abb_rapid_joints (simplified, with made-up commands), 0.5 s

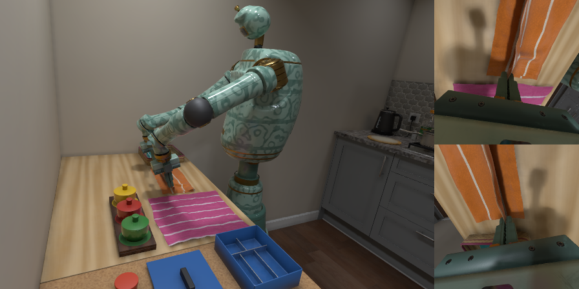R joints 48 4 -56 49 82 -115 -34, 455 -111 44, -25 -8 -96, 92 29 -27, 2. L joints 67 28 -107 82 106 -73 4, 374 136 42, -25 -10 -96, -92 -30 27, 2. Torso joints 451. Base. Camera 352 1169 537, -15 -95 -28, -99 13 10
T_ROB_R: MoveAbsJ [48.0,4.4,-56.0,49.2,81.5,-114.6,-34.4], v10, fine, tool0;
T_ROB_R: g_MoveTo 1.7;
T_ROB_L: MoveAbsJ [67.0,27.8,-107.0,82.2,106.0,-73.2,4.2], v10, fine, tool0;
T_ROB_L: g_MoveTo 1.7;
Set_torso [450.8];
Set_base [0.0,0.0,0.0];

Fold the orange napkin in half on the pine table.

T_ROB_R: MoveAbsJ [51.6,-2.1,-56.6,32.0,77.5,-106.0,-44.8], v150, fine, tool0;
T_ROB_R: g_MoveTo 0.0;
T_ROB_L: MoveAbsJ [64.2,25.3,-105.6,74.2,108.8,-73.3,-1.8], v80, fine, tool0;
T_ROB_L: g_MoveTo 0.4;
